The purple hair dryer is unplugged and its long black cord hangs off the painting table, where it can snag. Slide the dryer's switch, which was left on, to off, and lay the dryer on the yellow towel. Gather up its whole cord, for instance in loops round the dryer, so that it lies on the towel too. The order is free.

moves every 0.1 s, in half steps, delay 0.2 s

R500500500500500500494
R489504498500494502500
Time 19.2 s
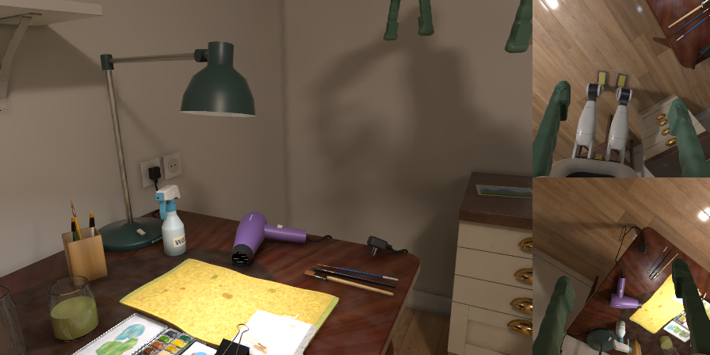C516 R581488492500600500526500403124e644408532 L597499388500600500474500597124e630419324

R471508497502486502489
R448516494505474503500
R428522491507464507496
R417524489508458509500
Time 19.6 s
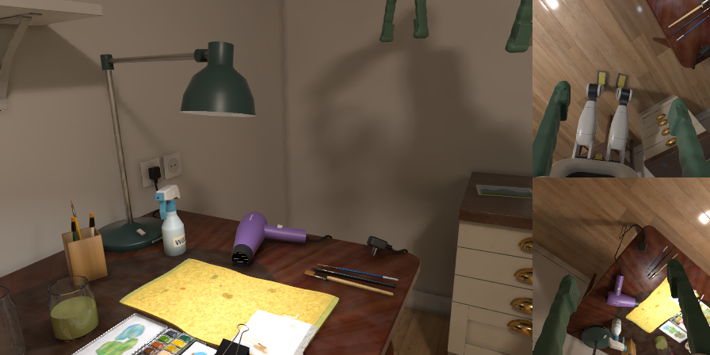C516 R575490492499600502535502407113e639407529 L597499389500600500474500597124e630418324

R413526488506456509495
R413526488506456509500e442512477
R411526490508456511495e438520481
R409526488508454511500e437526486
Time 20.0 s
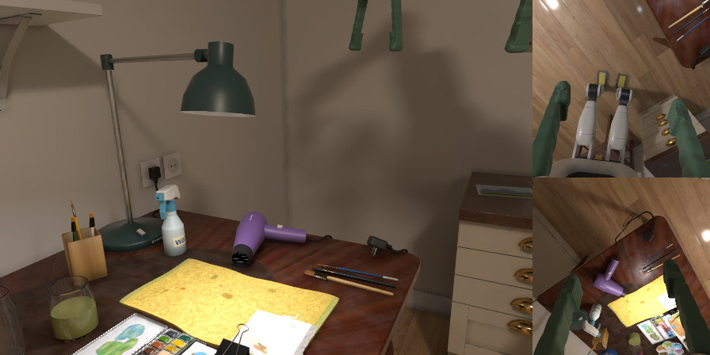C516 R557495489492600505563509422104e628407522 L597499388500600500474500597124e630419324

R409526488506454509495e441526485
R411526488506454509500e442532489
R413526488508456511497e445532486
R413526488508456511500e449532486
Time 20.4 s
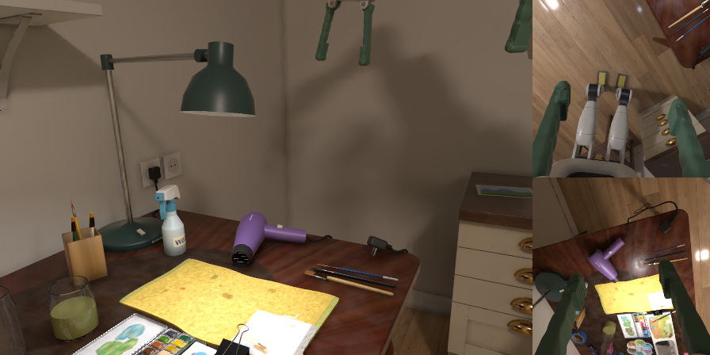C516 R538501487485599506584516448094e614413518 L597499388500600500474500597124e630418324

R413524488506456511500e450536490
R425522488506462509500e455540497
R442518493505470507500e467530497
R465510495503482506500
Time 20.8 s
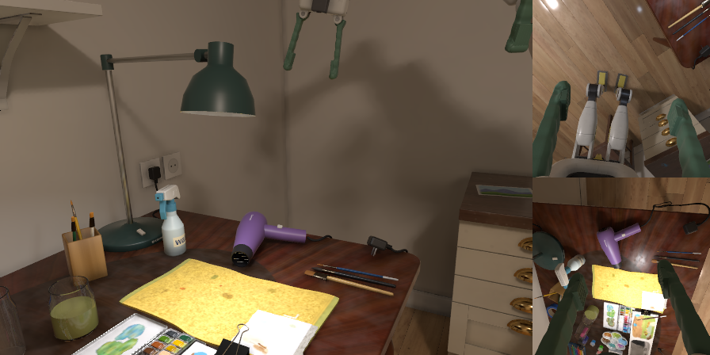C516 R520506484477597505594523477091e603420515 L597499388500600500474500597124e630418324

R486502498
R498498500
hold
hold
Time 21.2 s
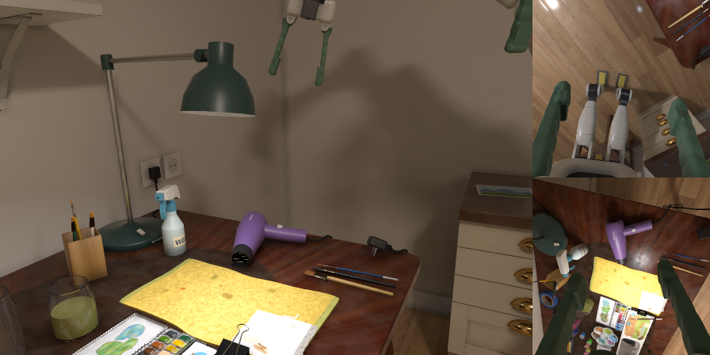C516 R516508484475597504595526485091e600422514 L597499388500600500474500597124e630418324

R500504500 L498504500
R500510500e500508500 L500510500e498510500
R500518500e500514498 L500518500e498520498
R500528500e500522498 L500526500e496528499
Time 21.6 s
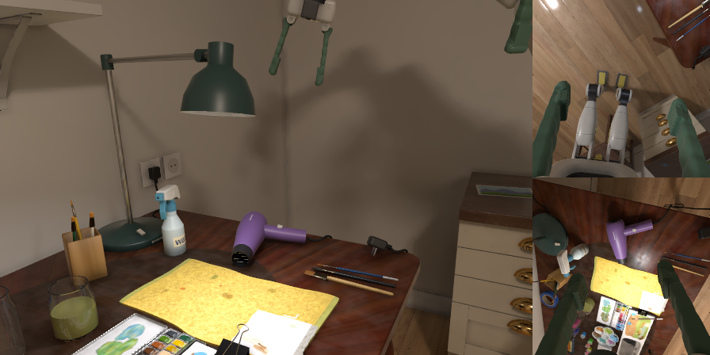C516 R516508484474597504595526485091e601422515 L597500388500600500474500597124e629419324

R500534498e500528500 L500532500e495532497
R500542500e498536500 L500540500e493540497
R500546502e498540502 L500546500e491546495
R500554502e494544503 L500554500e487548496
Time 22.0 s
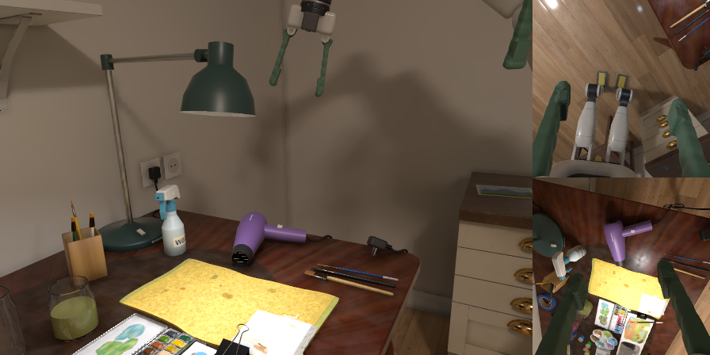C516 R516516484475597504595526485091e600429514 L597507388500600500474500597124e628426323

R500550500e494542503 L498552500e489546496
R500546498e496540501 L498548500500500498500e491544495
R500544498e496540501 L500542500e491542497
R500542500500500498500e496540501 L502542500e491542495
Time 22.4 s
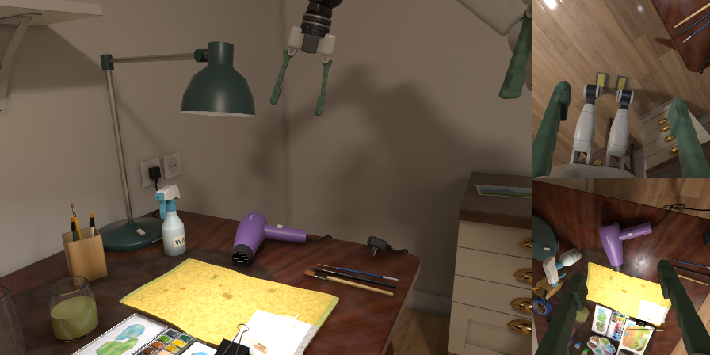C516 R516527484475597504595526485091e600437515 L596518388500600500474500597124e626437322

R500542500e496540503 L500542500e491542495
R500542500e498538502 L500540500e493540495
R500544500e499538504 L500542500e493540495
R500540500e499538504 L500542500e491542495
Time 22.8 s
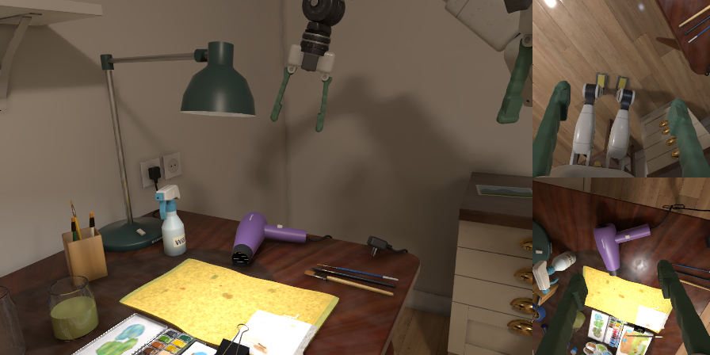C516 R516536484475597504596525485091e599446516 L597527388501600500474500597124e624445322

R500540500e499538504 L500540500e491542495
R498542500e497540505 L498542500e491542495
R498542500e497540505 L498542500e491542495
R500542500e499540504 L500540500e491540495
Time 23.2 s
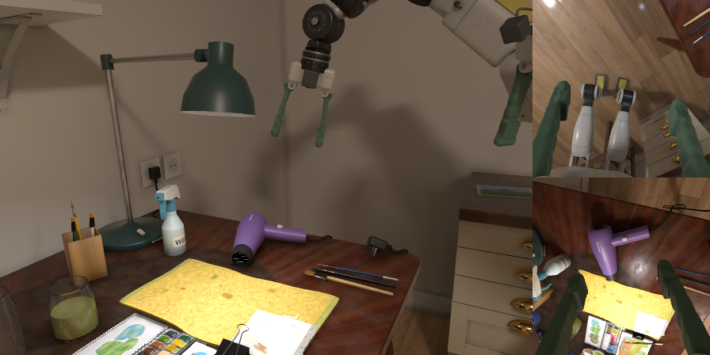C516 R516545484475597504596525485091e598454516 L596536388501600500474500597124e622454321

R500544500e497540505 L500542500e491542493
R500542500e497540505 L500542500e491542493
R500540500e499540504 L500542500e491542493
R500540500e499542504 L500544500502500500500e489544494
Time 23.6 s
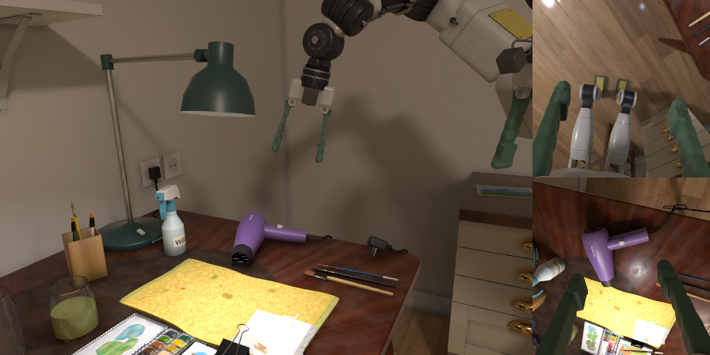C516 R516554484475597504596525485091e597463517 L596545388501600500474500597124e620463320

R500542500e497542505 L496550499502500498500e485550492
R500540500e497540505 L493550497e483552495
R498540500e499540504 L491552497501500496500e481554495
R500538500e499542504 L491554497501500496500e481554495
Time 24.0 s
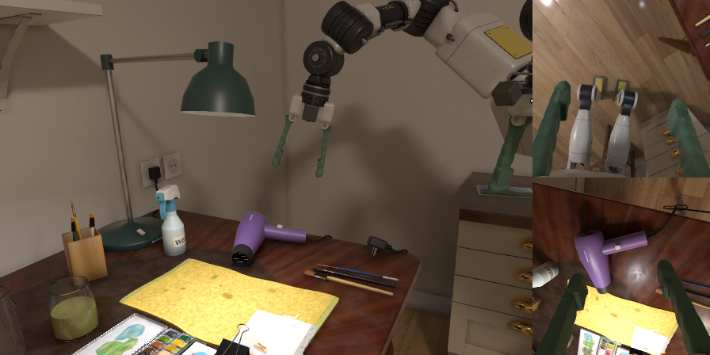C516 R516563484475597504596525485091e597472518 L596556388502600501474500597124e617474319

R500540498e499542504 L489558498501500496500e479558495
R500540498e499542504 L489558498501500496500e479558495
R500542500e499544504 L489560498501500496500e479558495
R500540502e499544506 L491560497501500496500e479560495
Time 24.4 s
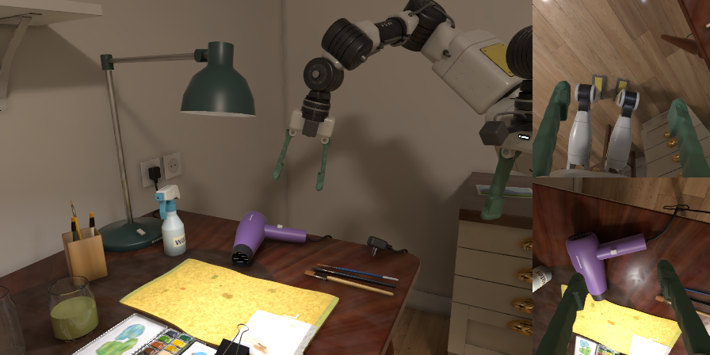C516 R516572484475597504596525485091e596481519 L594568388505600502474500597124e612486318

R500540502500500500500e499544506 L491558497501500496500e479560495
R500536500e501540504 L491552497e481556495
R502528500e502538502 L491542497500500498500e485548496
R502518500e504526501 L496530499500500498500e489534498
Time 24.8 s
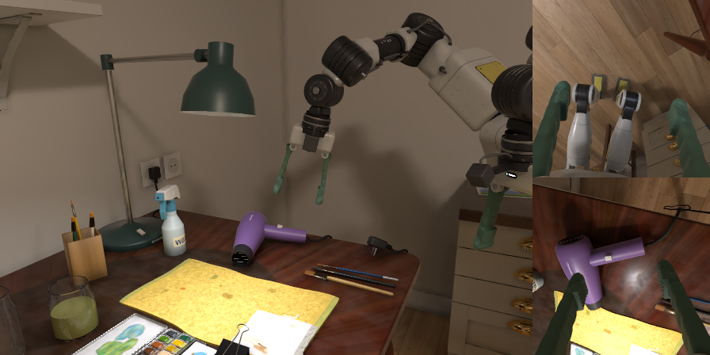C516 R516580484475597504596525485091e596490520 L592580387508600503474500597124e608498316

R502510500500500502500e504514501 L498518500e494520499
Re504502499 Le498508498
hold
hold
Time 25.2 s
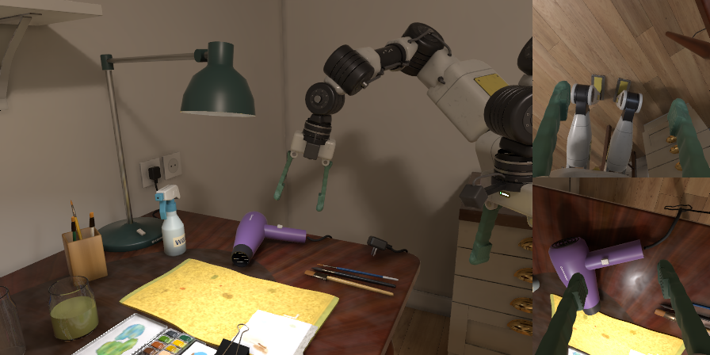C516 R516582484474596504595526485091e597494520 L591584387509600502474500597124e607503316

hold
R496516501
R492530501
R488548502500500498500
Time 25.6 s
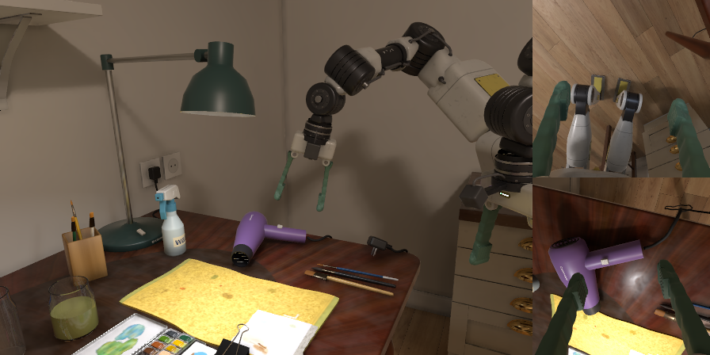C516 R516583484474596504595526485091e597494520 L591584387508600502474500597124e607503316

R488556500
R488554500
R490544502
R492532501
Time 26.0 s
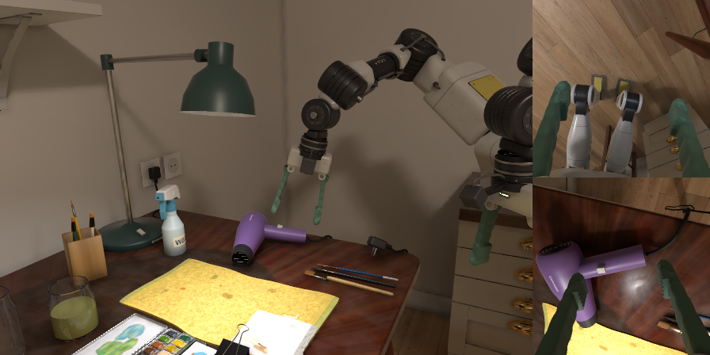C516 R513594484475597504596525485091e592498520 L591584387509600502474500597124e607503316

R496522501
hold
hold
R500500500
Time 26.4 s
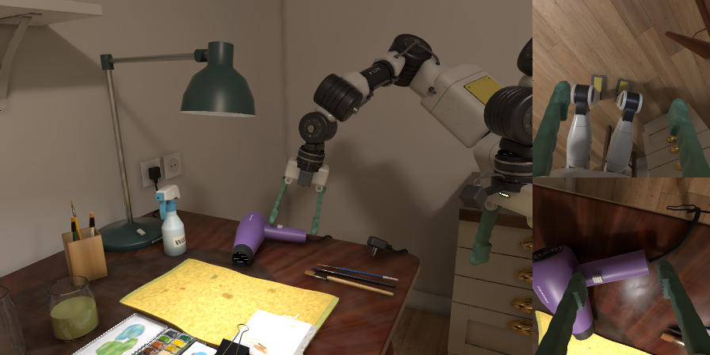C516 R512599484475597504596525485091e590500521 L591584387509600502474500597124e607503316

hold
R498502500
R498504500500498500500
R496508501
R496510501
R498510500
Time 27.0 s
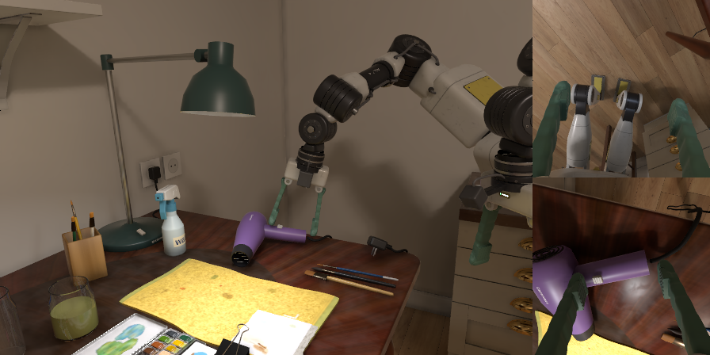C516 R512599484475597504596525485091e589501521 L591584387509600502474500597124e607503316

R498508500
R498512500
R500500500500500500500
hold
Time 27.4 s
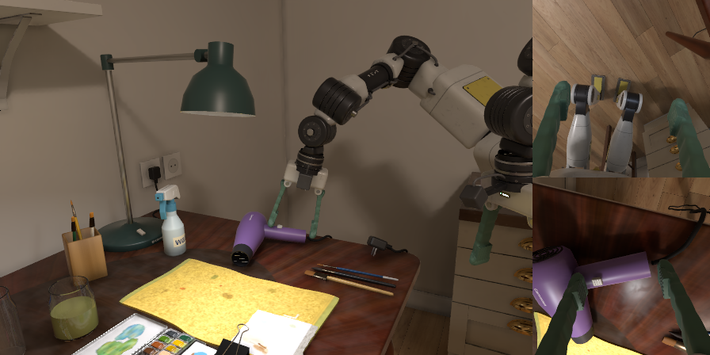C516 R511600485474597504595526485091e589501521 L591584387508600502474500597124e607503316

hold
hold
hold
hold
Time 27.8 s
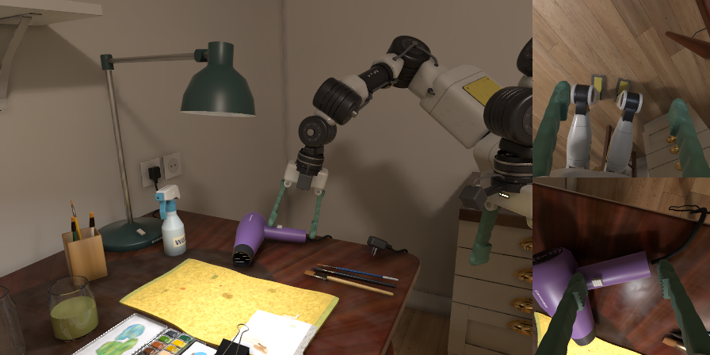C516 R511600484474597504595526485091e589501521 L591584387509600502474500597124e607503316

R500502500500500500480
hold
hold
hold
hold
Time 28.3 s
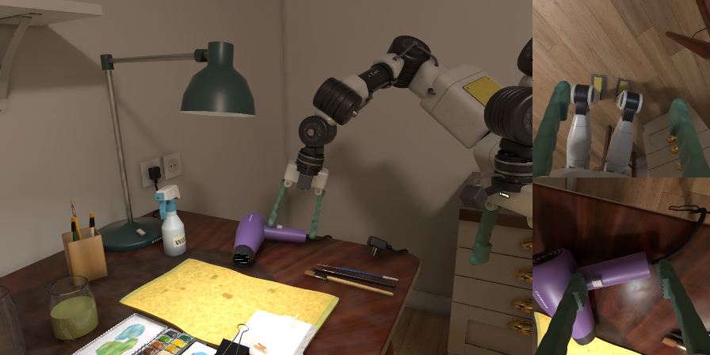C516 R511600484474596504595526485087e589501521 L591584387509600502474500597124e607503316

hold
R500502498500500500490
hold
hold
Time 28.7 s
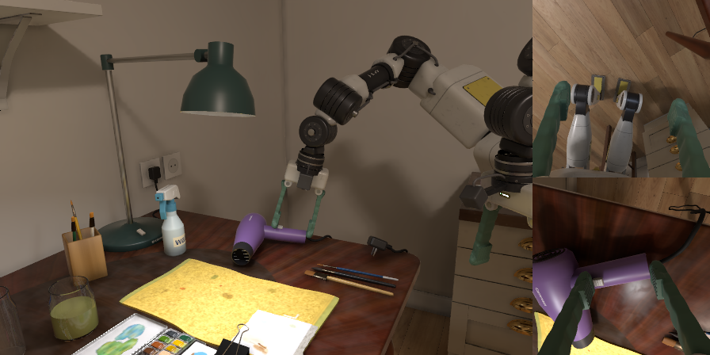C516 R512600485474596504595526485073e589501521 L591584387509600502474500597124e607503316

hold
hold
R498502500500500498496
hold
hold
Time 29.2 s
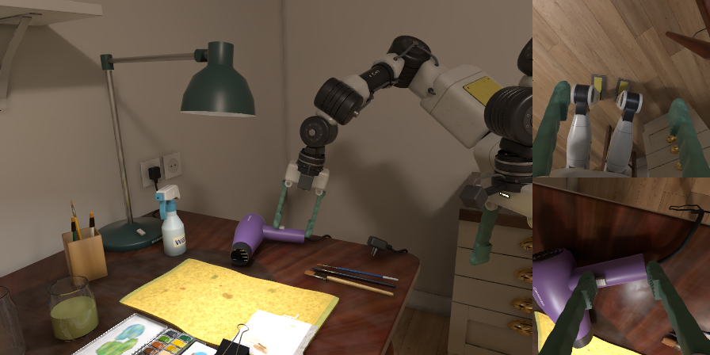C516 R512600484474596504595527485065e589501521 L591584387509600502474500597124e607503316

R498502500500500498514
hold
R500500500
hold
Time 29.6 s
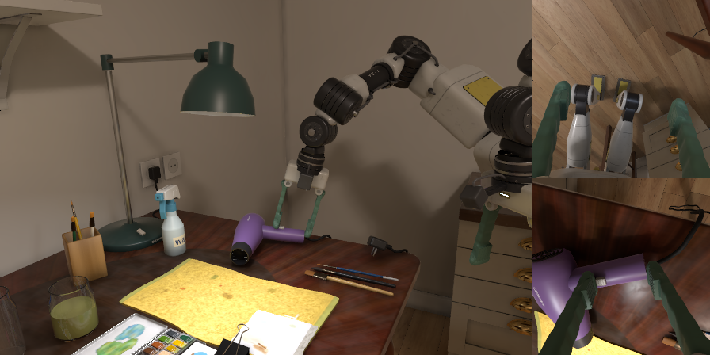C516 R511600484474596504595526485066e589501521 L591584387509600502474500597124e607503316

hold
hold
R500500500500500500515
R504486499
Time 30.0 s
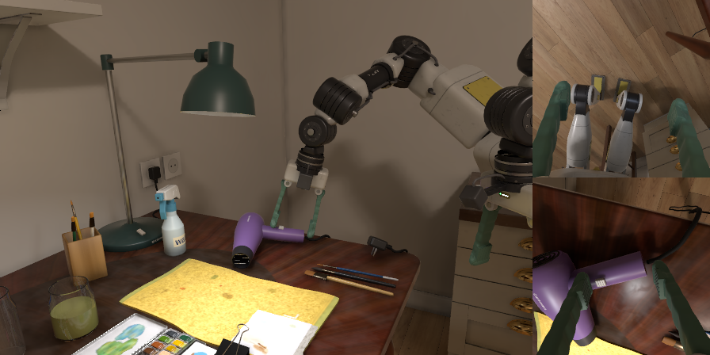C516 R511600484474597504595526485079e589501521 L591584387509600502474500597124e607503316

R508470499498500500510
R505452495494500499500
R499448492487498496500
R478460487477498494500
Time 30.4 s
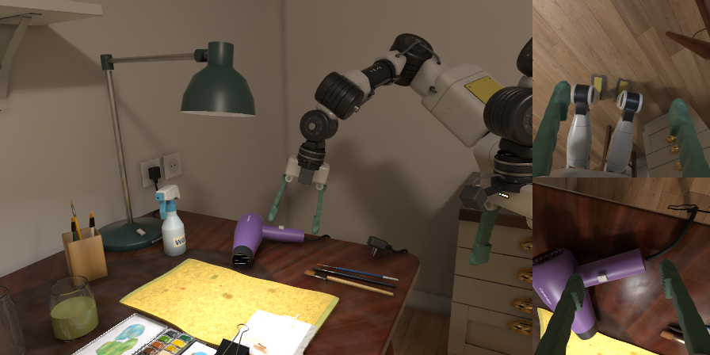C516 R512595484474597502595526485097e592499522 L591584387509600502474500597124e607503316

R457480485466498489504
R443494483458496489500
R438500481454496489500
R436500482452496489500
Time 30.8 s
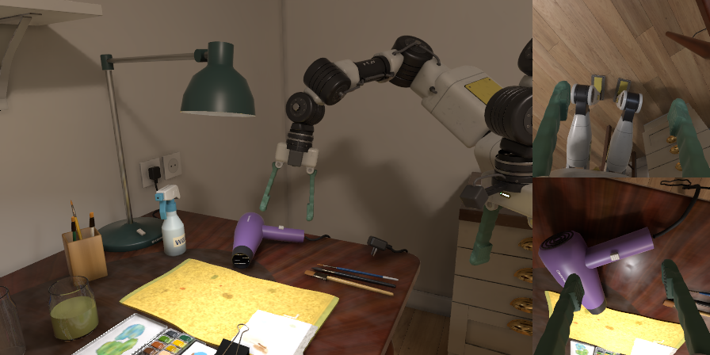C516 R505589481481596480597515482101e590504524 L591584387509600502474500597124e607503316

R436500482452496489504
R436500482454496489500
R439500483456496489500
R449498486462498492500
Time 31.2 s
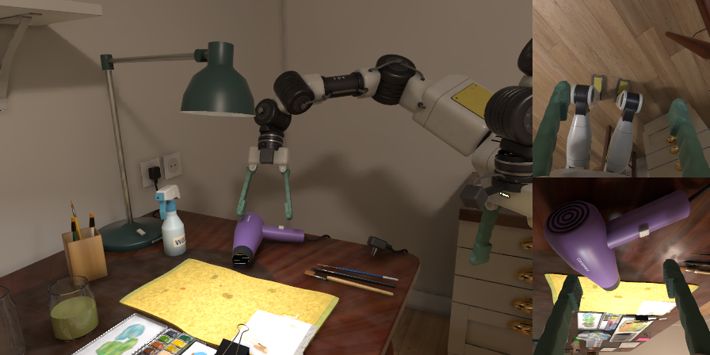C516 R491589477491585448598500483105e579515522 L591584387508600502474500597124e607503316

R464500492471500495500
R481498495484500499500
hold
hold
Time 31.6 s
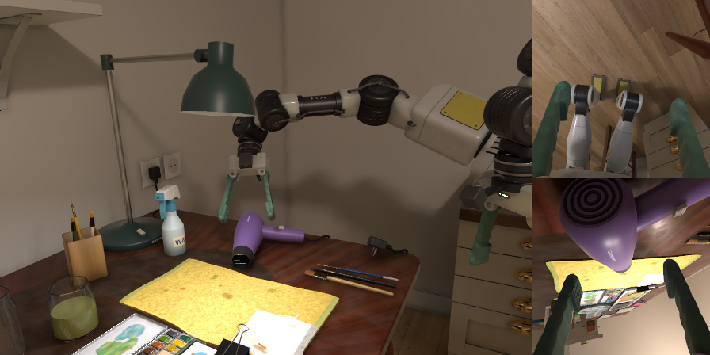C516 R483589475496572431599492485105e570526517 L591584387509600502474500597124e607503316

hold
R499512494502496498494
R500526488503494493500
R499540482505490491500
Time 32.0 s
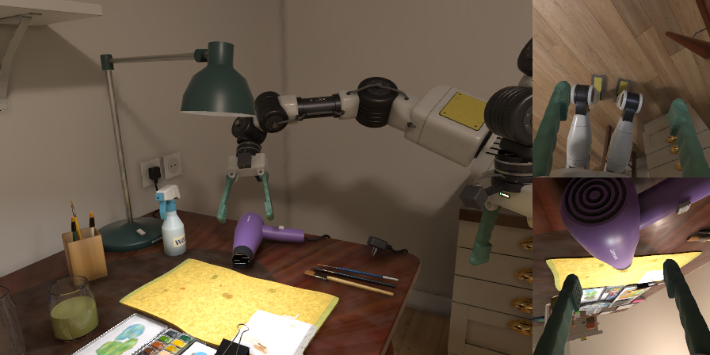C516 R483589474496572431599491486104e569526517 L591584387509600502474500597124e607503316

R501546480504490489500
R501544480505492493500
R501538484503496495495
R502530488
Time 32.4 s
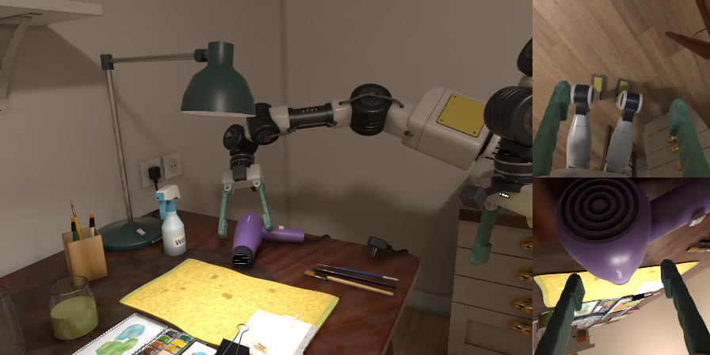C516 R483598470506574433599485492099e564531508 L591584387509600502474500597124e607503316

R501526492500500500482
R499516496
R499508496
R500504498
